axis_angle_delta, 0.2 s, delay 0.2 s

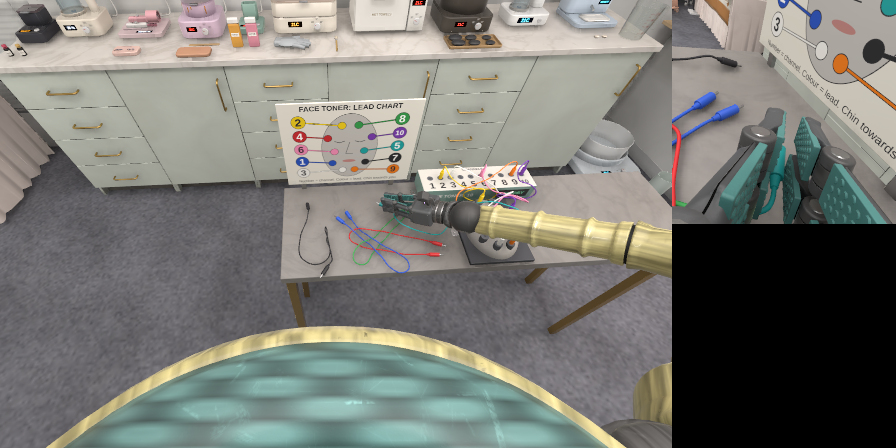R 760 -164 67, 50 81 -32, 85 -53 -1, 11. Base. Camera 125 -1 809, 60 0 -80, 0 -100 0

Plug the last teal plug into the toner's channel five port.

position: 1.3 -4.8 8.6; rotation: -0.02 0.02 -1.00 9.4; gripper: 0.6
base: 0.0 0.0 0.0
